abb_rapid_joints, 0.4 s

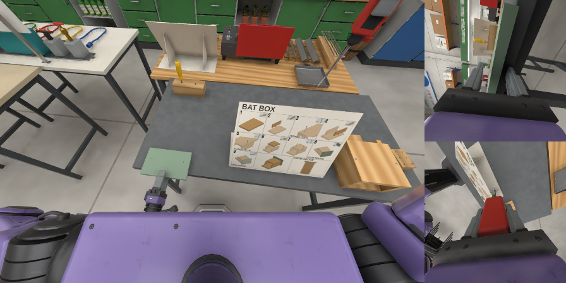R joints 155 25 31 51 78 152 -124, 504 -347 525, -3 -4 -100, 92 -40 -1, 46. L joints 19 68 74 125 -121 104 2, 302 216 9, 99 -13 0, 0 0 -100, 50. Torso joints 797. Base. Head 0 60. Camera 118 -1 635, 50 0 -87, 0 -100 0
T_ROB_R: MoveAbsJ [154.6,25.0,31.5,51.2,78.2,151.7,-124.1], vmax, fine, tool0;
T_ROB_R: g_MoveTo 46.0;
T_ROB_L: MoveAbsJ [18.7,67.9,74.4,124.8,-120.6,104.3,1.6], vmax, fine, tool0;
T_ROB_L: g_MoveTo 50.0;
Set_torso [796.6];
Set_base [0.0,0.0,0.0];
Set_head [-0.1,60.3];

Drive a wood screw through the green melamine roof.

T_ROB_R: MoveAbsJ [154.6,24.9,31.4,51.1,78.1,151.9,-124.3], vmax, fine, tool0;
T_ROB_R: g_MoveTo 35.9;
T_ROB_L: MoveAbsJ [19.0,68.0,74.4,124.8,-120.1,103.9,1.8], vmax, fine, tool0;
T_ROB_L: g_MoveTo 10.0;
